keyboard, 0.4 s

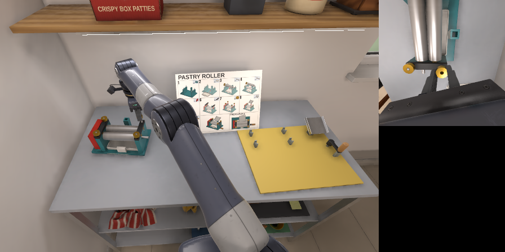R -222 561 603, 0 100 0, -26 0 97, 25. Base. Head -3 46. Camera 718, 0 72 69, 100 0 0

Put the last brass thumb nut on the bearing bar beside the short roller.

> d2 r1 w1 x25
